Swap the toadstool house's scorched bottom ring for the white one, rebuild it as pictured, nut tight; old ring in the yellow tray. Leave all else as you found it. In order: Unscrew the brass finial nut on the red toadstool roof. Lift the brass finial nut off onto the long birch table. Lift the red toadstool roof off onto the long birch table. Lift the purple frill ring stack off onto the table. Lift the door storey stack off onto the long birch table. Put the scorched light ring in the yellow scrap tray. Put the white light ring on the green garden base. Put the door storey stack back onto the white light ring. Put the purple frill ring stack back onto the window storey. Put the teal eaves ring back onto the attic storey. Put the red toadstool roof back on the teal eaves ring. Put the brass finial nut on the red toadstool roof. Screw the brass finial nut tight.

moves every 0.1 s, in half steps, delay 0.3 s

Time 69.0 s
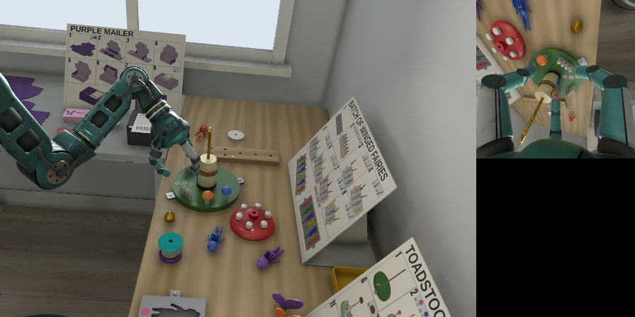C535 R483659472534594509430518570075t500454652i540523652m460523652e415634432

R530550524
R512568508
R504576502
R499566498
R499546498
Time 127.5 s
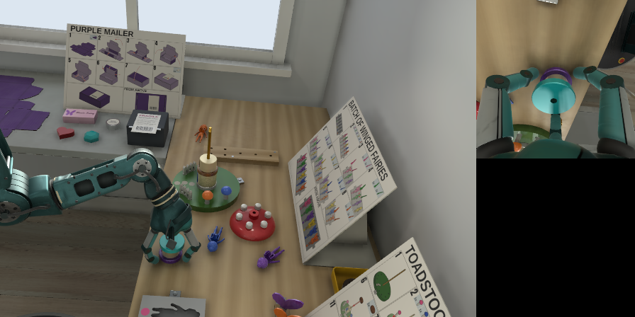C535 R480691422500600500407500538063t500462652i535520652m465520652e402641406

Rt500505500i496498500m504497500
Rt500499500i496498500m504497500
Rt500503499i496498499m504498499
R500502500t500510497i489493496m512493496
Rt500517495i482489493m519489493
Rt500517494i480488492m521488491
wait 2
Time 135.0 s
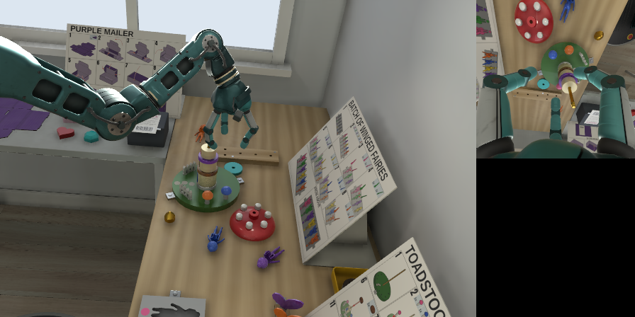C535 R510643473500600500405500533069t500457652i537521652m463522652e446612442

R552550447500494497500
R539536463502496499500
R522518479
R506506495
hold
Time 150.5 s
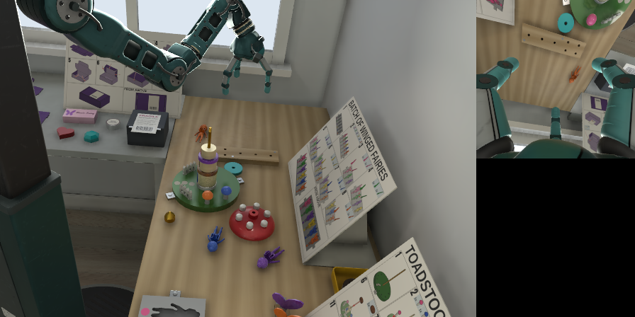C535 R518635538501600500404501526129t500427653i563536652m437536652e464612497

R503594466510516490500
R503594466508518488500
R502594467508518488500
R500590474508512491500
R500582484503506495500
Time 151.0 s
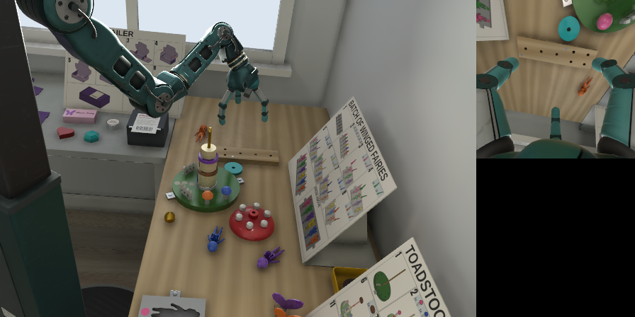C535 R519658529510599507408507539129t500427653i563536652m437536652e456626484

R499574493
R500566497
R500552500
R503538500502500499500
R510520497
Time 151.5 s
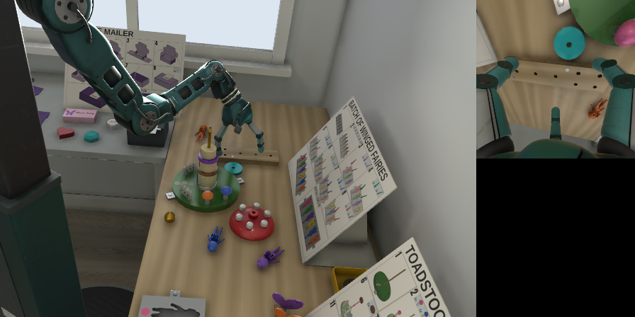C535 R519680525516598510412510546129t500427653i563536652m437536652e451631478

R522506492
R529498492
R531500493
R531500493
R531498493
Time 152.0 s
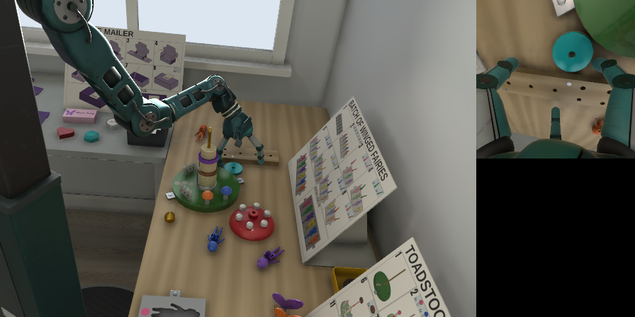C535 R522687524517598511412510547129t500427653i563536652m437536652e452631477

R529498492
R529500492
R529500492
R526500491
R516498497
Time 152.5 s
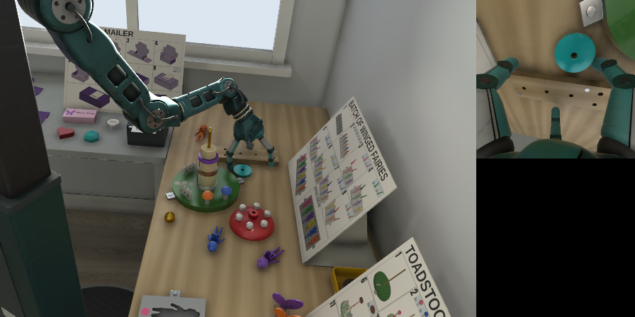C535 R531687521517598511412510547129t500427653i563536652m437536652e458627479

hold
R499500498
hold
R499498498t500504500i497498500m503498500
R494486502t500510500i492495500m508495500
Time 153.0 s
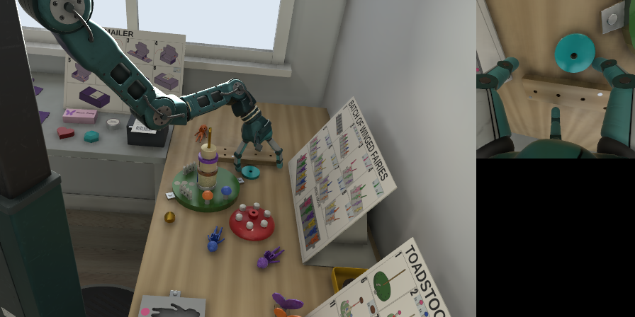C535 R535687520517598511412510546129t500427653i563536652m437536652e461626479

R488476502500502500500t500512500i489493501m511493501
R490478498500508503500t500509500i489493501m511493501
R494488492499514506500t500505500i489494500m511494500
R497494490498520507500t500504500i490494500m510494500
R497500490498524507500t500505500i490494500m510494500
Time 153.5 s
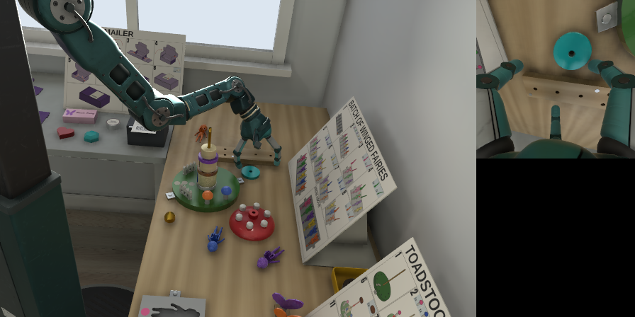C535 R534683520517598510413510548108t500438653i554531653m446531653e459627479

R495500488498524507500t500508500i496498500m504498500
R497500487498524507500t500509500i496497500m504497500
R496500485498524507500t500509500i496498500m504498500
R497500487498524507500t500502499i495497499m505497499
R499500486498524507500t500511498i484491496m516491496
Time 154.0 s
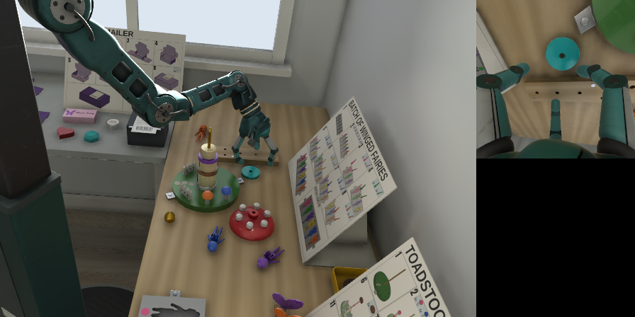C535 R532682517513599506423506564082t500447653i541524653m459524653e463624481

R497500484498524507500t500504500i499500500m501500500
R497500487498522507500t500510499i492496498m508496498
R495502488499522508500t500499501i507504502m493504502
R495500488499524508500
R496500485498524507500t500496501
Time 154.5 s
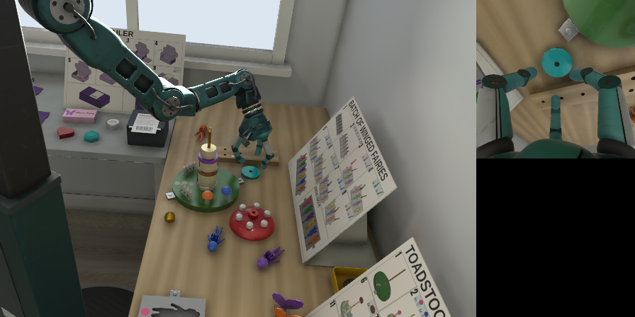C535 R531683513508600502439503580060t500458652i532518651m468518651e467620483

R497500484498524507500
R497500487498522507500
R499500493498514504500
hold
R499500498
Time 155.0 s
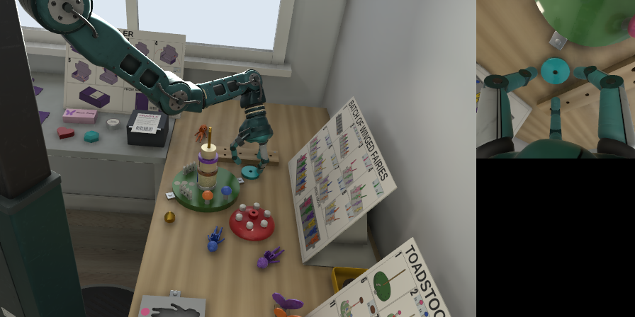C535 R530683510502600501456500590069t500457653i537521653m463521653e470617484

hold
hold
R498518501
R498536501
R498538501
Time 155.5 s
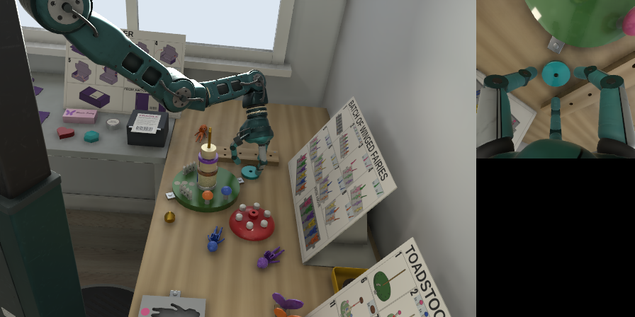C535 R530683509500600500462500592069t500457653i537521653m463521653e472615485

R500530500
R500518500
R500506500
hold
hold
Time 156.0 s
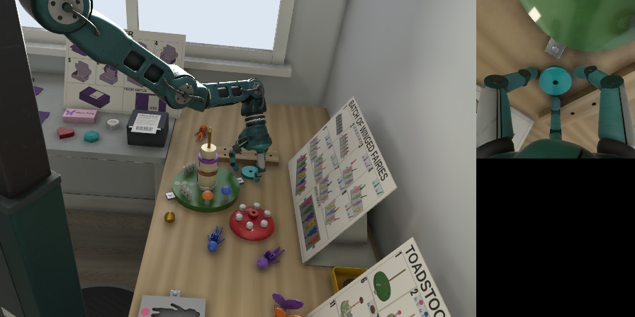C535 R530690509500600500462500592069t500457653i537521653m463521653e474613486

Rt500505500i496497500m505497500
hold
Rt500505500
Rt500505500i495497500m505497500
Rt500505500m505497500
Rt500505500i495497500m505497500
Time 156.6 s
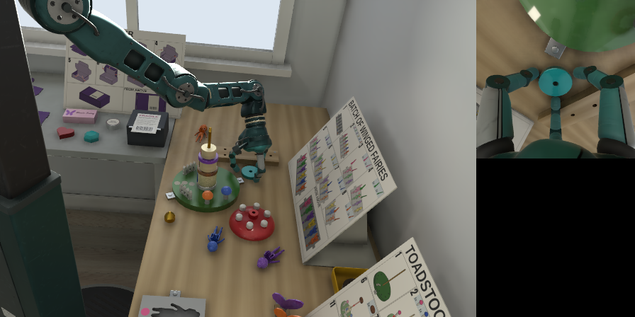C535 R530690509500600500462500592064t500461653i536521653m465520653e474613486

Rt500500499i499499500m501500500
Rt500506498i492496498m508495498
Rt500512496i485491495m515491494
Rt500517494i480488492m521488491
Rt500516495
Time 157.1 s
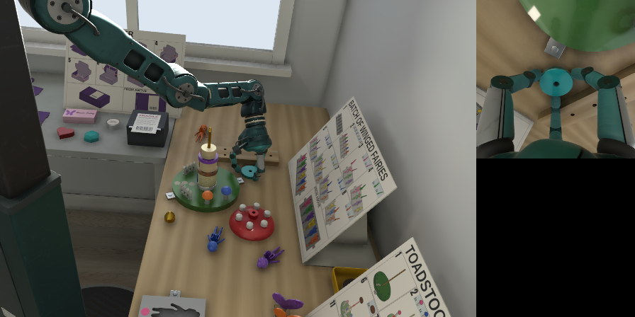C535 R530690509500600500462500592057t500464653i533519653m468518653e474613486

Ri481489493
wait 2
R499492498
R499478498
R500458500
R500442500
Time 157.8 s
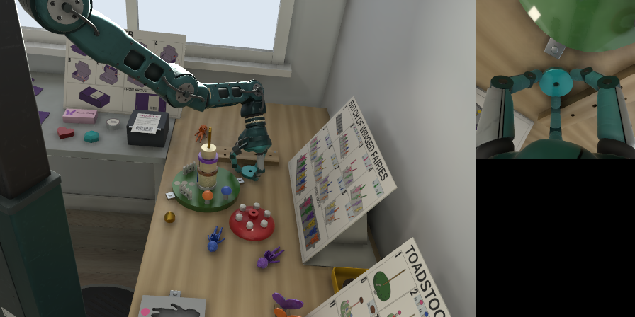C535 R530690509500600500462500592053t500466652i531518652m470518652e473614486

R498434504
R494436508500496500500
R492448512500484500500
R493460514498472501500
R491460518498466501500
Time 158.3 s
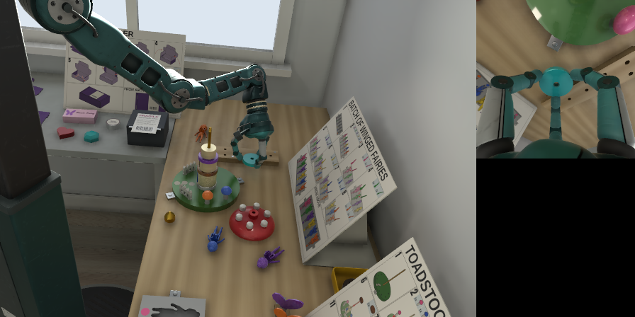C535 R529675510500600500461500592053t500466652i531518652m470518652e471617485

R488456523500464500500
R488452526500464500500
R488450526500464500500
R488450526500464500500
R488450526500464500500
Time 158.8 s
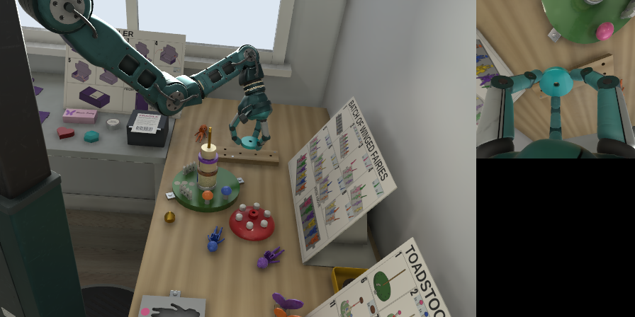C535 R527664515500600500435500576053t500466652i531518652m470518652e467619486

R488450526500464500500
R488450526500464500500
R488450526500464500500
R488448526500464500500
R486450524501464502500
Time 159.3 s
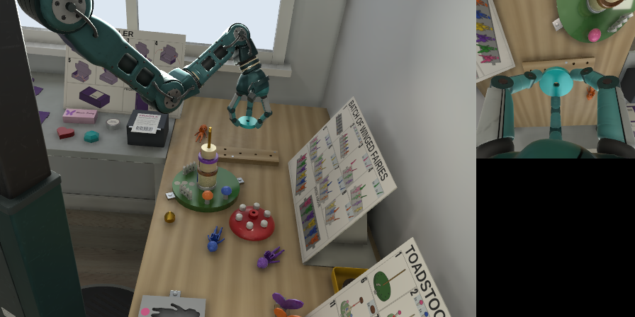C535 R523650522500600499413501550053t500466652i531518652m470518652e465618488

R486450524501464502500
R488450526500464500500
R488450526500464500500
R488456523500468500500
R491462518500474500500
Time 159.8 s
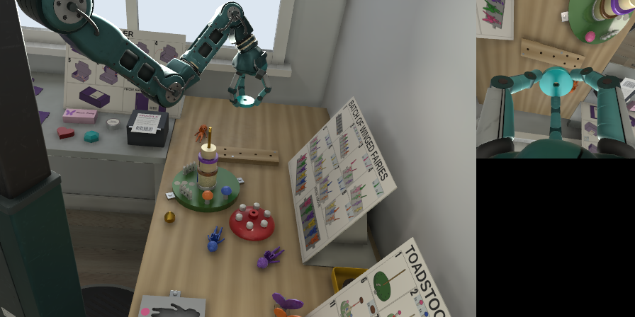C535 R520636529500600500402500518053t500466652i531518652m470518652e465615492

R495478509501486502500
hold
R500500500500500500500
hold
hold
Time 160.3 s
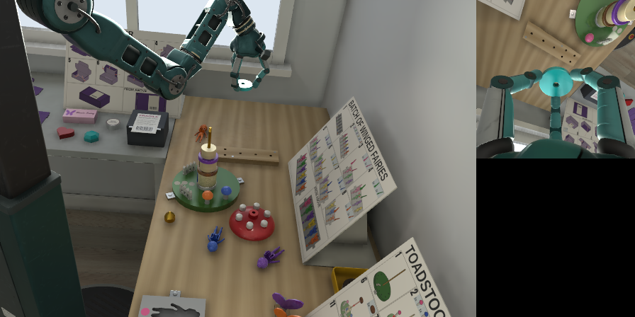C535 R518629533500600500400500499053t500466652i531518652m470518652e466613495

B493500496
B480500489
B466501482
B455501476
R497492487 B446501472
B440502469
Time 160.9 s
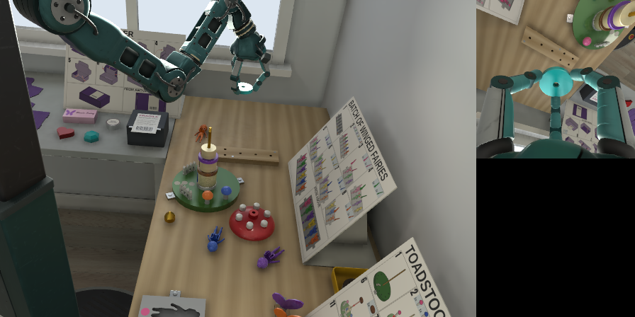C535 R518630524500600499400500502053t500466652i531518652m470518652e465613486

B438502466
B440502469
B445501472
Rm519487492 B454501476
R501502504 B466501481
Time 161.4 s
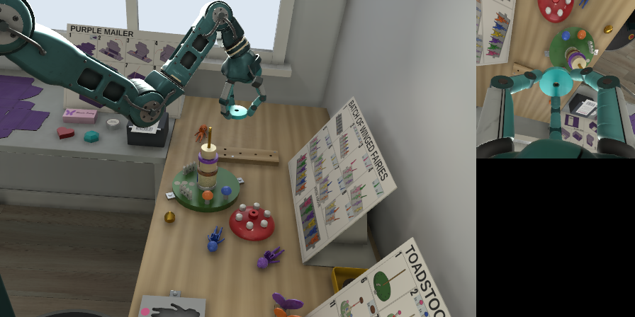C535 R512629483500600500401500514053t500466652i531518652m470518652e455613453

R502504509m519487492 B480500489
Rm519487492
Rm519487492
Rm519487492
Rm519487492
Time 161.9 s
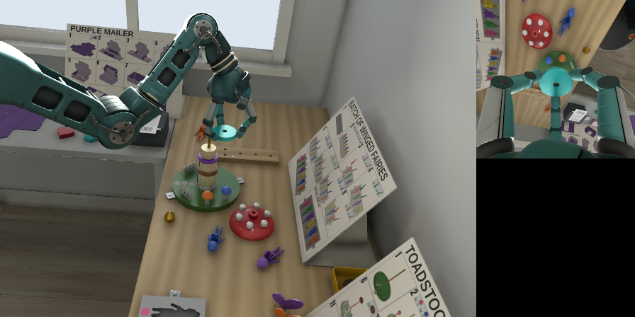C535 R506628464500600500402500519053t500466652i531518652m470518652e449613438

R498496494m519487492
Rm519487492
Rm519487492
Rm519487492
Rm519487492
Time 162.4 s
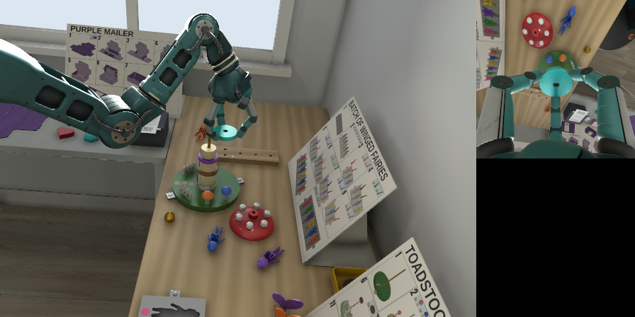C535 R507628464500600500402500519053t500466652i531518652m470518652e448613438

Rm519487492
R495498504m519487492
R488500520m519487492
R480502542500498500500m519487492
R469504567m519487492
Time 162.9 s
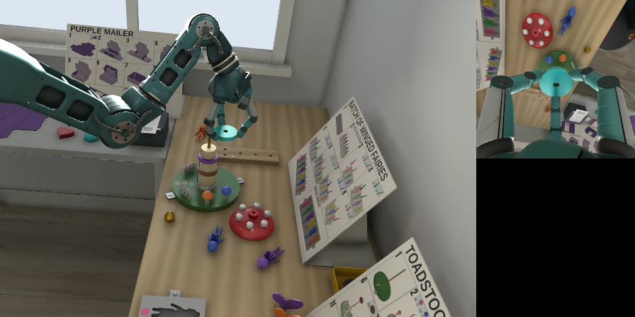C535 R507629465500600500402500519053t500466652i531518652m470518652e448613438

R464506579500496500500m519487492
R466510572m519487492
R473514556m519487492
R484526534m519487492
R493534516m519487492
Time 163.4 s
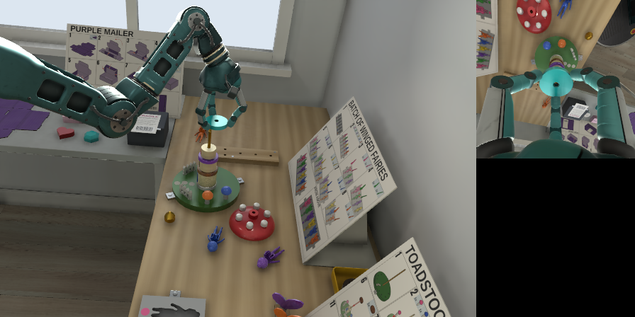C535 R499630481500600499401500517053t500466652i531518652m470518652e444610446

R497530505m519487492
R498522501m519487492
R499518498m519487492
R500514500i481490493m519487492
R502510499500498500500m519487492
